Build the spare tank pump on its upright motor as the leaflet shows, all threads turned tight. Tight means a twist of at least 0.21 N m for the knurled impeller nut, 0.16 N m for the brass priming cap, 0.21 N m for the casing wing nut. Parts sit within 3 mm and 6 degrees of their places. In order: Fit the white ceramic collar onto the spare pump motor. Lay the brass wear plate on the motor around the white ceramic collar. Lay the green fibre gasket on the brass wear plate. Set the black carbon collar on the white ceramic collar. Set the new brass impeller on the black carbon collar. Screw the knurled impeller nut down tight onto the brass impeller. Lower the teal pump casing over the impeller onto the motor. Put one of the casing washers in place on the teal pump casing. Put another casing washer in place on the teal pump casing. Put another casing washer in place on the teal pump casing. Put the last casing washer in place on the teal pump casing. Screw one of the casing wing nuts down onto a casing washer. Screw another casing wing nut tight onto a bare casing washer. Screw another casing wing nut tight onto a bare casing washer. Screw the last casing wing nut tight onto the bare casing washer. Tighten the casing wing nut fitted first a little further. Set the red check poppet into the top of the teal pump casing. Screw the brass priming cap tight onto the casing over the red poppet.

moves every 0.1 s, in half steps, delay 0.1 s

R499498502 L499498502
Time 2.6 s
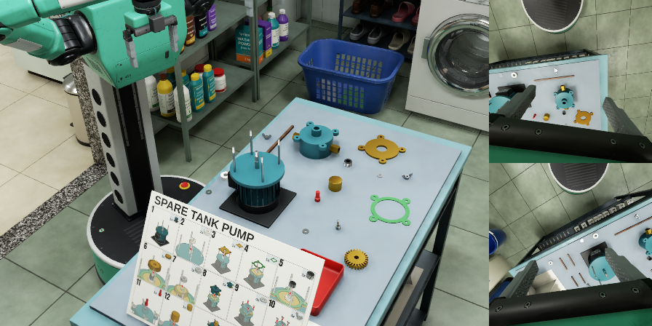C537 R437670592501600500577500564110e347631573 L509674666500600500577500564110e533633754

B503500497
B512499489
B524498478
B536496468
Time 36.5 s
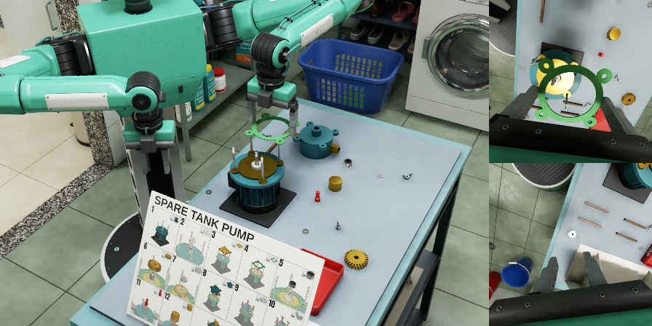C537 R440712529501600500600499498042e346655531 L509709564501600501587500450103e566650638

L456534508
L483534504
L497522501
L499508502500502500500
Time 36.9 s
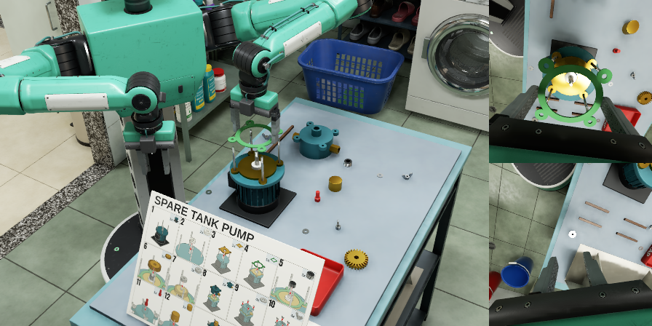C537 R440712529501600500600499499042e346655531 L498716566500600501585500447103e564651631

hold
hold
hold
hold
L501498503
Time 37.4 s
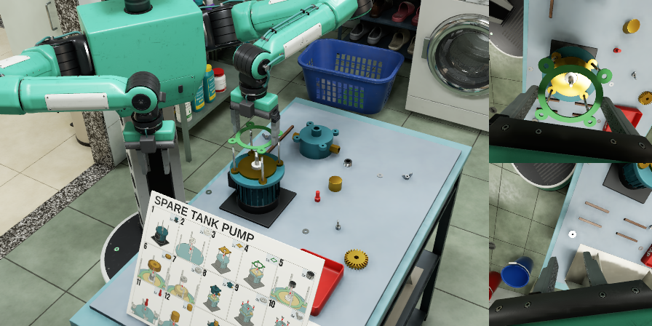C537 R440712529501600500600499498042e346655531 L498716566500600501585500447103e564651631

L501500503
hold
hold
hold
L497504501
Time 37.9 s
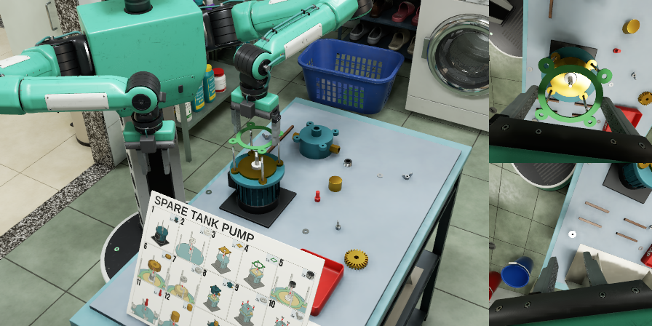C537 R440712529501600500600499498042e346655531 L499717566500600501585500447103e564651631

L497512501
L499516502
L499516502
L499514502
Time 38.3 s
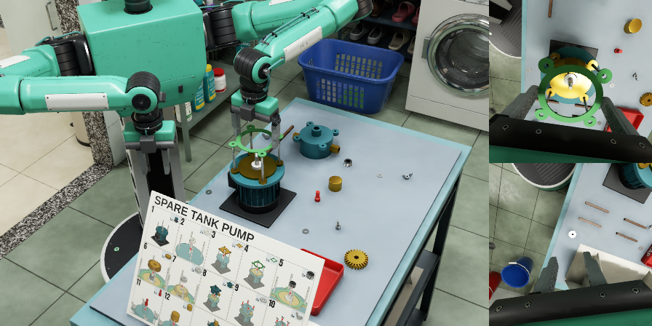C537 R440712529501600500600499498042e346655531 L499719566500600501585500447103e564652631

L499510502
L499506502
hold
hold
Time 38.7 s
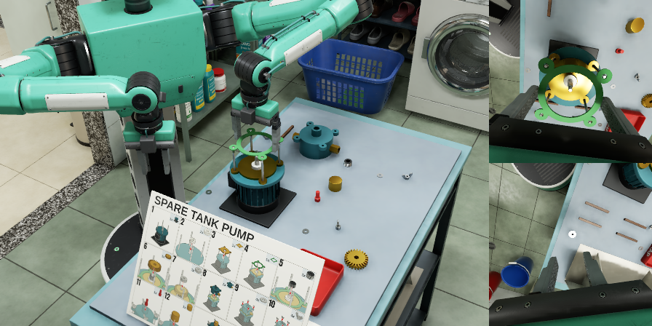C537 R440712529501600500600499498042e346655531 L499722566500600501585500447103e565654630

hold
L497504503
L497512503
L497516501
L497514501e500502496
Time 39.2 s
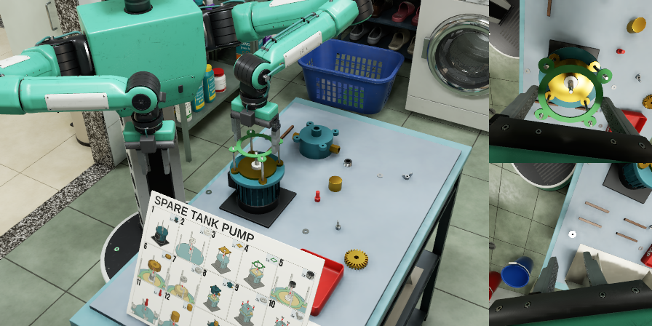C537 R440712529501600500600499498042e346655531 L498724566500600501585500447103e565654630

L499512502
L499508502
hold
hold
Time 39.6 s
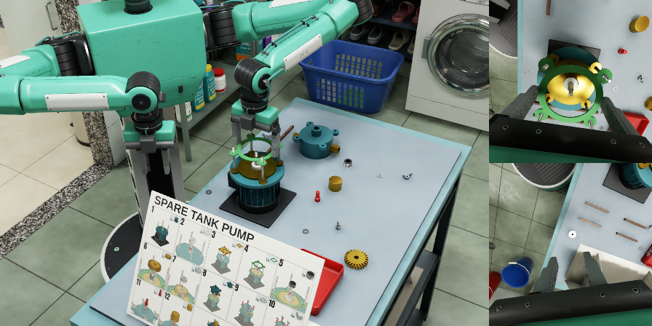C537 R440712529501600500600499498042e346655531 L499726566500600501585500447103e565655629

hold
L499518502
L499538502
L497550501
L497548501
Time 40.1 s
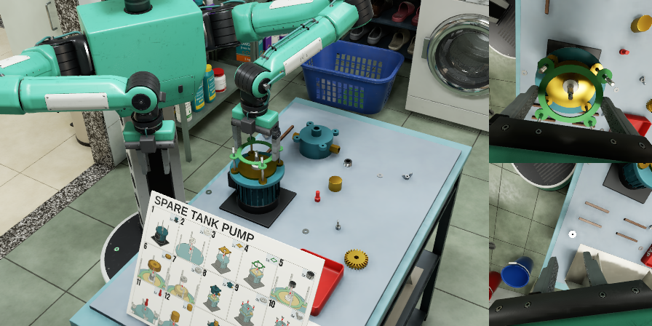C537 R439712529501600500600499498042e346655531 L499730566500600501585500447103e565657629

L498540504e498514488
L498528504498502499510
hold
L499502502500500500500
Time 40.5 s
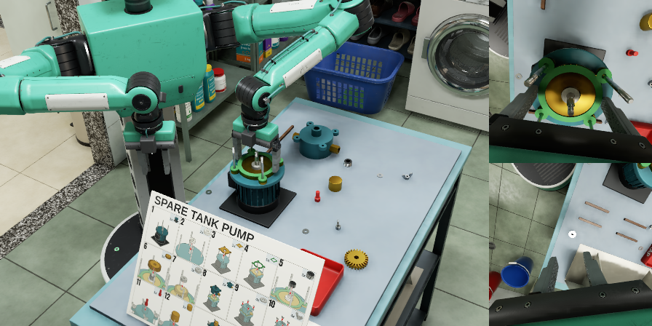C537 R440712529501600500600499498042e346655531 L498739566500600501584500446110e565660627

hold
hold
hold
L497472501
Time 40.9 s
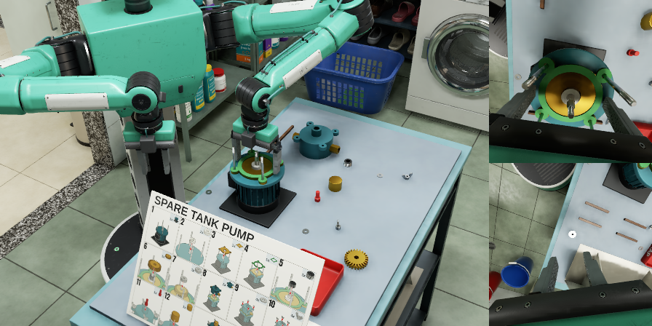C537 R440712529501600500600499498042e346655531 L499739566500600501584500446110e565660627

L497440501
L499410502
L502396505e495458522
L516400513500496500500e501462535
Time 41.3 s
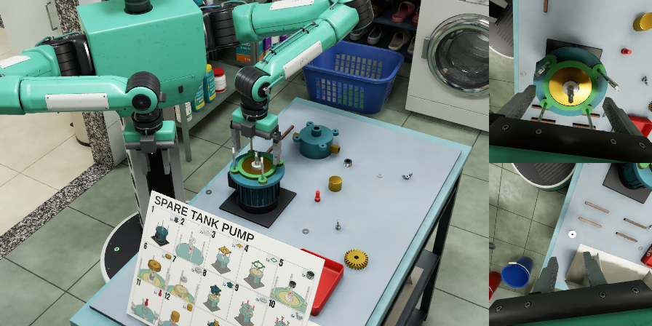C537 R440712529501600500600499498042e346655531 L499729566500600501584500446110e565656629

L536416523500492500460e512476550
L568450540500484500460e528502574
L592484555500480500460e540524594
L604516562500478500464e542544603
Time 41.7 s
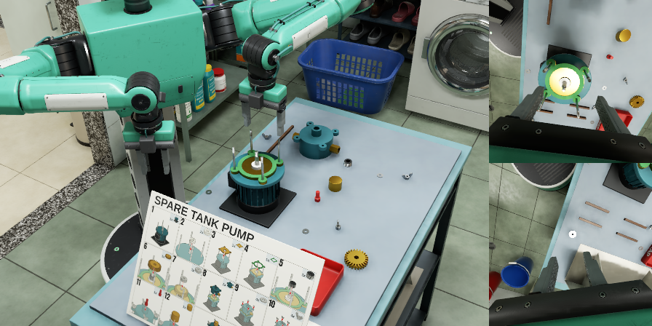C537 R439712529501600500600499499042e346655531 L506712570500600500587500451074e568651641

L605534560500476500500e535552600
L601548558501476498500e528558596
L596554556501478498500e521560591
L592560555501480498500e516562588
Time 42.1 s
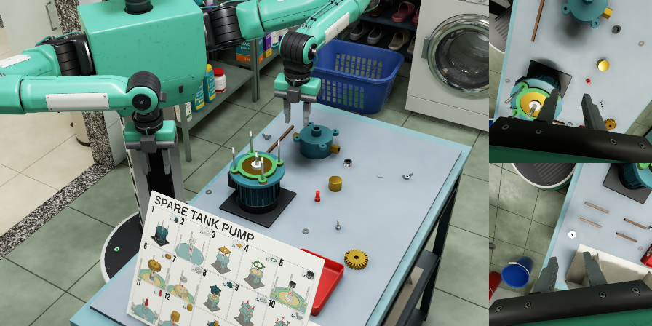C537 R440712529501600500600499498042e346655531 L528718583500600500594500467038e576662663

L590566554500480500500e507558583
L589570551500480500500
L586576550501480498500
L580582548501482498500
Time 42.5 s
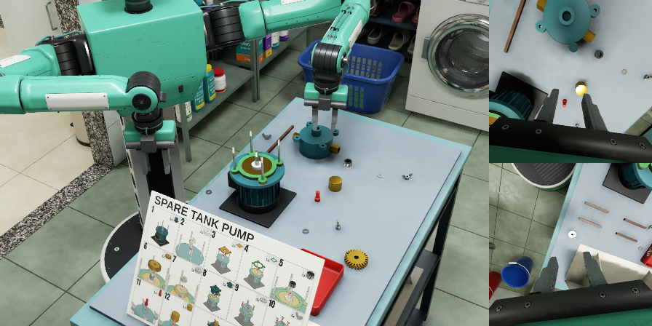C537 R440712529501600500600499498042e346655531 L546730592499600500598501479038e578675682

L573584543501484498500
L559582535501486498500
L543576526501490498500
L522560515
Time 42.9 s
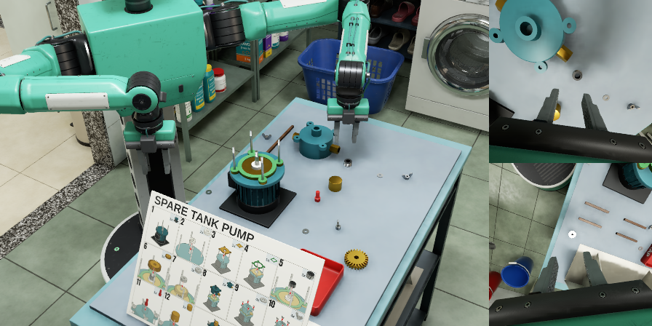C537 R440712529500600500600500498042e346655531 L564750602500600501600500493038e576684694

L508540507
L499518502
L497504501
hold
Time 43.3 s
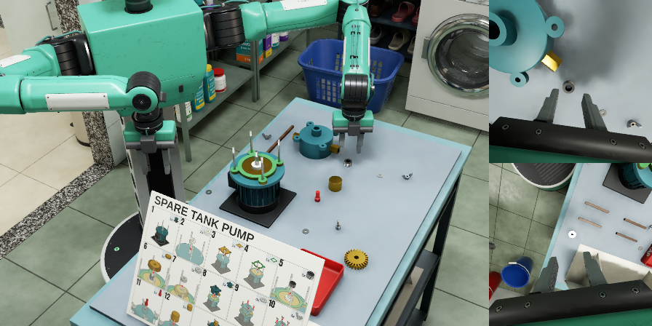C537 R440712529500600500600500498042e346655531 L567760604500600501600500495038e576685695

hold
hold
L497496501500498500500
L496496498
hold
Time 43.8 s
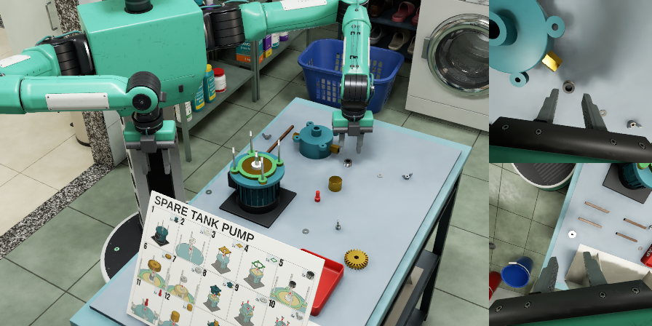C537 R440712529500600500600500498042e346655531 L567760604500600501600500496038e576685695

L497496501
hold
hold
L496518500
L493540501
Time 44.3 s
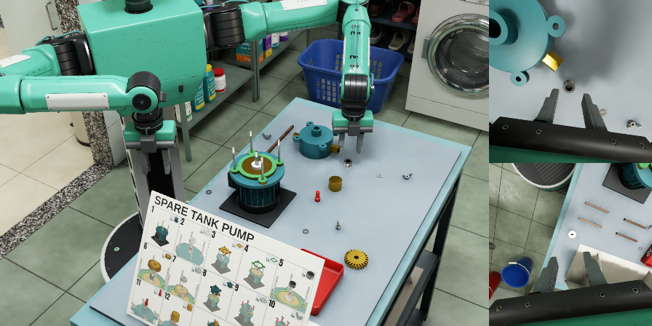C537 R440712529500600500600500498042e346655531 L567760604500600501600500496038e576685695

L493548501
L496540500
L497532501
L497522501
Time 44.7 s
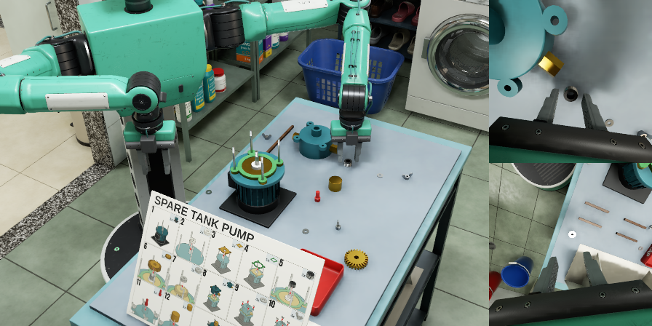C537 R440712529500600500600500498042e346655531 L566769604500600501600500496038e577685692

L497512501
L497502501
L497502501500500500475
hold
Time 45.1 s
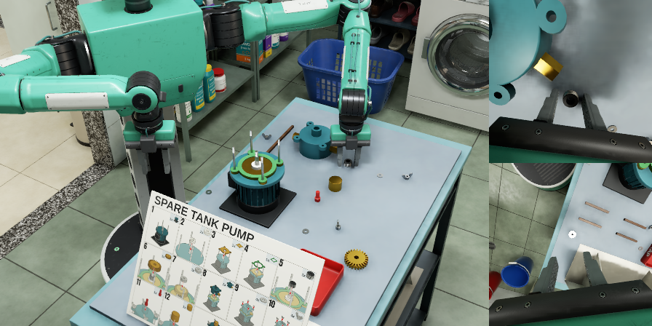C537 R440712529501600500600499499042e346655531 L566772604500600501600500496038e577686691

hold
hold
hold
hold
L496476500
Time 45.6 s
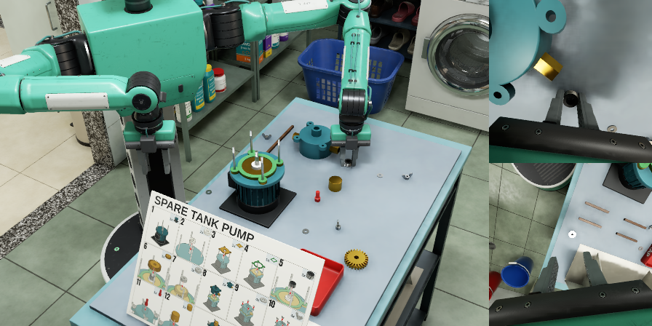C537 R440712529501600500600499498042e346655531 L566772604500600501600500496022e577686691

L492448499
L478418491
L462402482
L447398472
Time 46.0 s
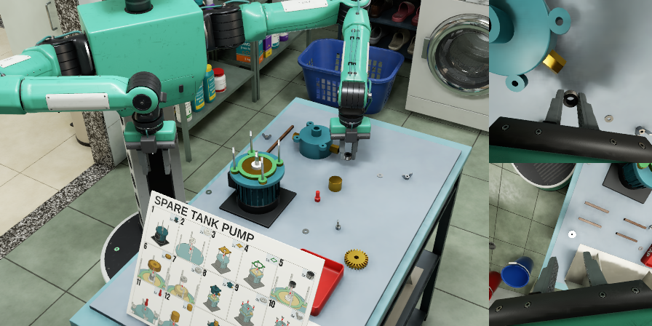C537 R440712529500600500600500498042e346655531 L565762603500600501600500496022e576685693

L438404466
L431410461e507460445
L428414460
L424418458
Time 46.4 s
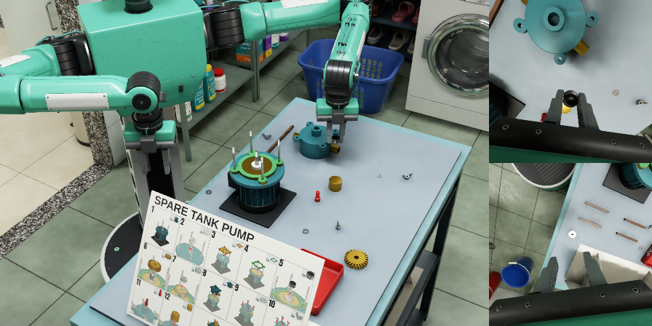C537 R440712529500600500600500498042e346655531 L553743596500600501600500496022e578680686

L418424458
L415428455
L413430454e490444414
L411436453e484442412
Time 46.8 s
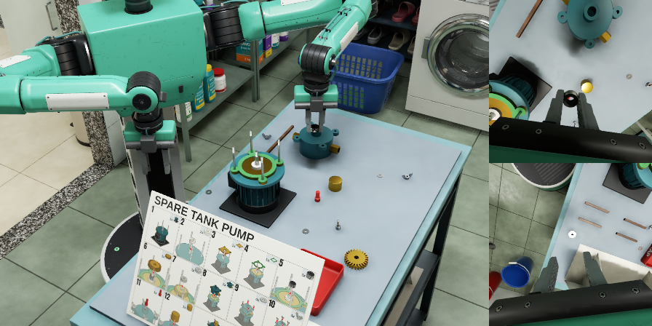C537 R440712529500600500600500499042e346655531 L536726587500600501600500496022e578670670

L408440450e477444407
L404452448e472448404
L403462448e466452404
L406480449e461462404
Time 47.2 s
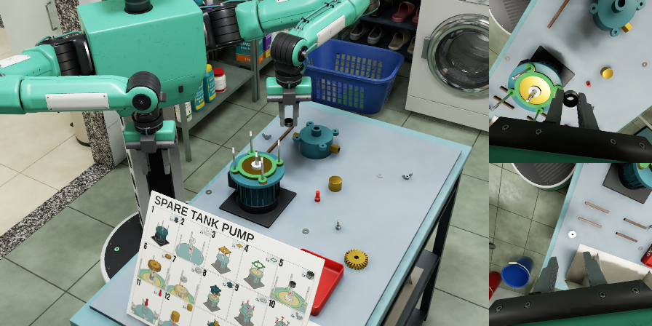C537 R440712529500600500600500498042e346655531 L518715577500600501600500496022e573658651

L413504454e463476411
L436532467497500501500
L461552480
L483552493
